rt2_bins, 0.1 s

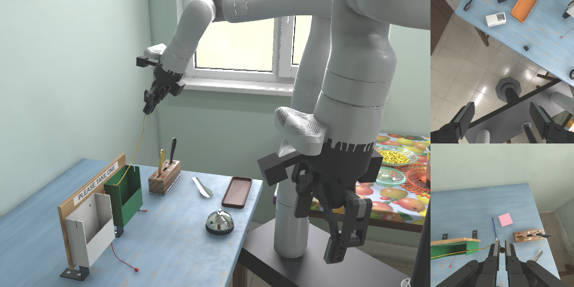R 283 -688 344, 24 -48 -84, -89 -46 0, 9. L 454 13 374, 4 -11 -99, -44 -89 8, 85. Camera 836 261 686, -59 -71 -39, -76 64 -1

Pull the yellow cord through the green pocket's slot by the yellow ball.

0 128 128 128 128 128 128 241 128 128 128 128 128 128 0
